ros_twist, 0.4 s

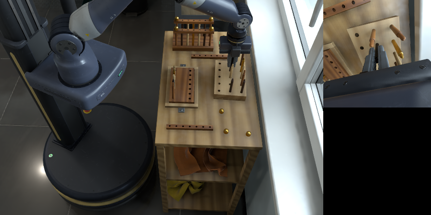R 542 320 71, 0 0 -100, 91 41 0, 8. Base. Camera 749 -577 992, -31 51 -80, 88 47 -4

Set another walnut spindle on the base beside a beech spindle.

twist: {linear: {x: -0.004, y: -0.002, z: 0.060}, angular: {x: 0.00, y: 0.00, z: 0.00}}
gripper: {position: 0.000}
cmd_vel: {linear: {x: 0.000, y: 0.000}, angular: {z: 0.000}}
